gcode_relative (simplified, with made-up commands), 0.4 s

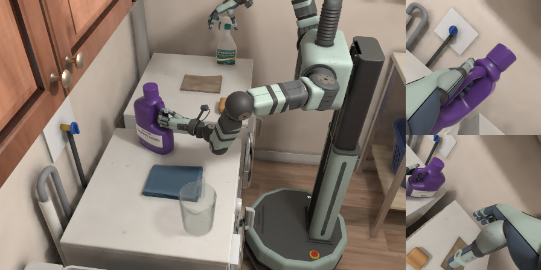R 429 -76 427, 0 0 -100, 100 0 0, 81, tips 13 -10 103, 18 89 104, 3 90 105, -11 90 102. L 607 153 180, 54 -84 7, -84 -54 4, 0, tips 54 -80 67, 20 -68 88, 4 -70 94, -11 -66 89. Camera 307 1347 1068, 11 -76 -64, -99 -14 0

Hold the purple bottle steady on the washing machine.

T2 G91 G1 X0.1 Y0.0 Z0.0
